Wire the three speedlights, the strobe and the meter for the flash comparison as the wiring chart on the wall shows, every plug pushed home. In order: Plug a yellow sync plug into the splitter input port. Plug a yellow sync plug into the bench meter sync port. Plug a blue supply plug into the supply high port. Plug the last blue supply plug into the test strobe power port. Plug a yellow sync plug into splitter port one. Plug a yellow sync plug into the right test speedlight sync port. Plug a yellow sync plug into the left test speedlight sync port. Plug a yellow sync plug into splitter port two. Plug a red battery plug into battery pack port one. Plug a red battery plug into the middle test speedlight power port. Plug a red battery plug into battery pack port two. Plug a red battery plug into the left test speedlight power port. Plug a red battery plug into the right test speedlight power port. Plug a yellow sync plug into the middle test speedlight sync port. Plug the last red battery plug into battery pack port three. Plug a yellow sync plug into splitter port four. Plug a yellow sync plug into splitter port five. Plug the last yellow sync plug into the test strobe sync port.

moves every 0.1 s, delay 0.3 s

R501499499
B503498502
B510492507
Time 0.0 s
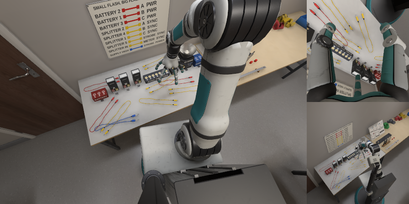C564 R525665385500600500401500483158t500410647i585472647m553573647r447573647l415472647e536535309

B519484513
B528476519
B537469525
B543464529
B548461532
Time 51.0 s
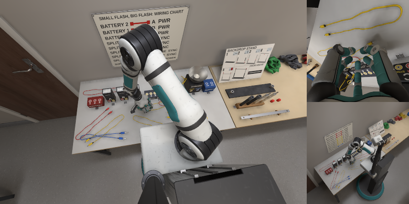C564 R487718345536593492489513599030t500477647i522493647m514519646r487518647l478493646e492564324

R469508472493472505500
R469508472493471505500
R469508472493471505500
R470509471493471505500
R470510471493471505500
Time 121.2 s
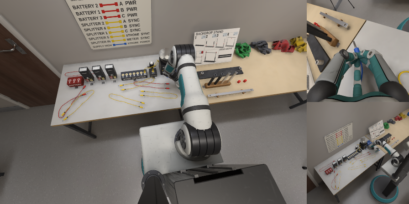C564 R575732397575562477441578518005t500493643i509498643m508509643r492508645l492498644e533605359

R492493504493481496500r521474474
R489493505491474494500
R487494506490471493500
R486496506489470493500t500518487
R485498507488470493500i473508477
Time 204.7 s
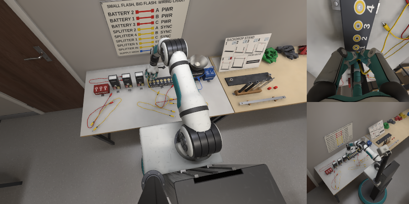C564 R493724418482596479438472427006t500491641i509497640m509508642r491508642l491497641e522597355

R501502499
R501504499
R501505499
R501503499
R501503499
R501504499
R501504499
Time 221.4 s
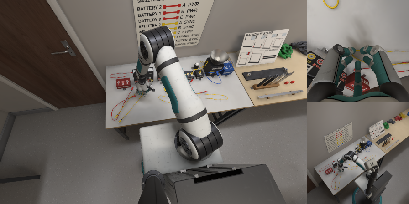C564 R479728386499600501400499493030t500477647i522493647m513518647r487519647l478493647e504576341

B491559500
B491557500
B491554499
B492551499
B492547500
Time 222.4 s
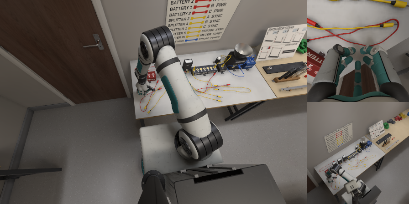C564 R480727386499600502400499494030t500477647i522493647m513518647r487519647l478493647e502576340

B498514500
B499508500
hold
hold
hold
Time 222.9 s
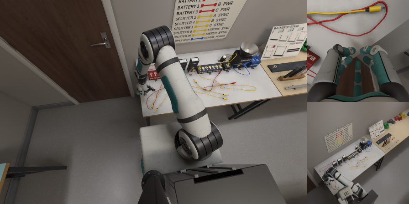C564 R480727386499600502400499494030t500477647i522493647m513518647r487519647l478493647e504576341

hold
hold
R507496501500507500500
R515494503499514500500
R520494503498522500500
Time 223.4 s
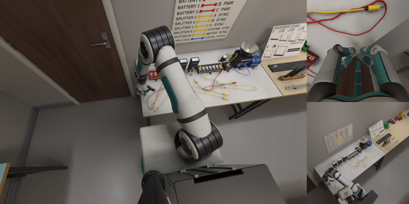C564 R479727386499600502400499493030t500477647i522493647m513518647r487519647l478493647e504576341

R520495503497529499500
R519495503497532499500
R518495503497532499500
R518496502497532499500
R518497502498532498500
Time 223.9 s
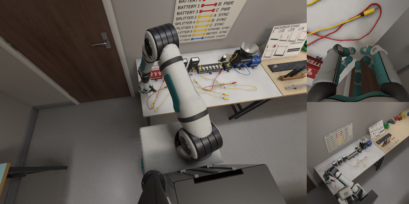C564 R486726387500600499403500524030t500477647i522493647m513518647r487519647l478493647e508574342

R518498502497532498500
R517498502497531498500
R517498502497531498500
R517498501497532497500
R518498501497532497500
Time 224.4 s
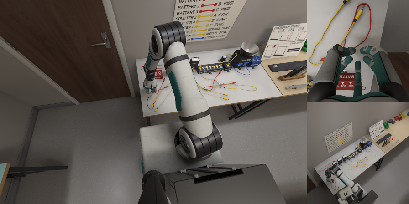C564 R495724389500600494434505575030t500477647i522493647m513518647r487519647l478493647e514574344

R517499501497532497500
R517499502497532497500
R517499502497531496500
R518498502497531496500
R518499501497531496500
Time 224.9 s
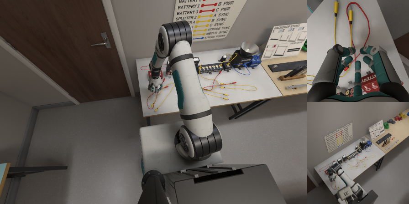C564 R503724389500599488481511598030t500477647i522493647m513518647r487519647l478493647e519574346

R519499502497532496500
R518499502497532496500
R518499502497531495500
R519500502497531495500
R520500502497532495500
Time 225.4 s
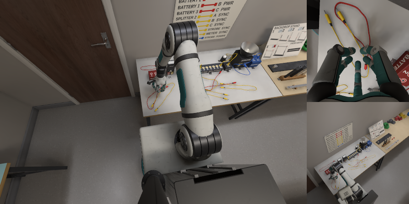C564 R513723391498598483545516588030t500477647i522493647m513518647r487519647l478493647e525575348

R520499502497532495500
R520499502496531495500
R520499503496531495500
R521500503496531495500
R522500502496531495500
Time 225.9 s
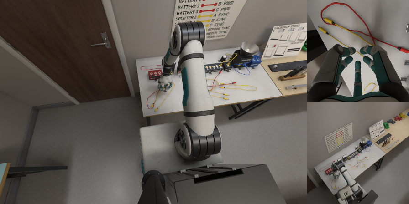C564 R522724392495598479587514546030t500477647i522493647m513518647r487519647l478493647e532577350

R523500503496531494500
R524500504496531494500
R526501504496531494500
R527501504496531495500
R530502505496531495500
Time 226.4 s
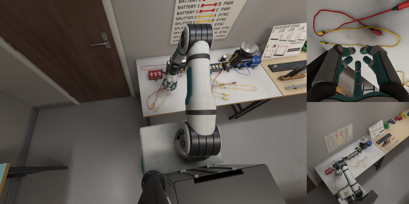C564 R532724394491596475600508495030t500477647i522493647m513518647r487519647l478493647e540579352

R535502507497531495500
R544503509498529495500
R552503512500526496500
R556505516502520498500
R558506518504514498500
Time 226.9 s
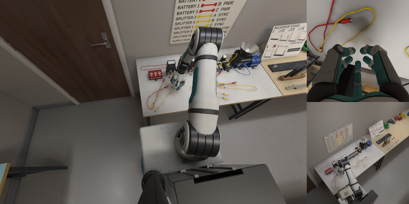C564 R549725397485596474577495436030t500477647i522493647m513518647r487519647l478493647e551583353

R557508521506510498500
R555509525508508497500
R550511531509506496500
R544512536509505496500
R531511533509503496500
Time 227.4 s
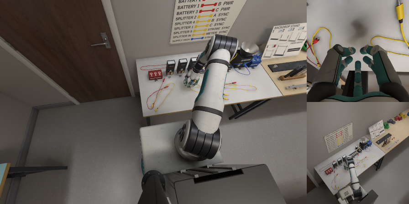C564 R578728407482597484550495414030t500477647i522493647m513518647r487519647l478493647e568592352

R519508527507501496500
R507503516
R501500505502500499500
hold
hold
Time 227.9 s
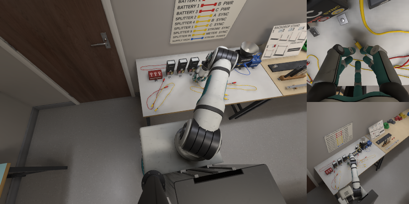C564 R598735424487599499543505410030t500477647i522493647m513518647r487519647l478493647e575607352

hold
hold
R498499499
R497499499
hold
hold
